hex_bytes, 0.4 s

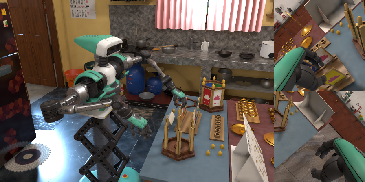R 3 700 1028, 0 100 0, 100 0 -5, 34, tips 15 22 124, 24 71 125, 6 71 125, -10 40 66, -21 39 60. L 300 834 1602, 4 100 -2, -91 5 42, 24, tips 15 -27 124, 24 -66 125, 6 -66 125, -10 -40 66, -22 -39 59. Base. Camera 1031, -1 40 92, 100 2 0

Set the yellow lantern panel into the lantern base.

800800800800800800A388008008008008008008008008008008008008008008008128269657E880D7D2C08800800800800800800800800800800800800800800800800800800
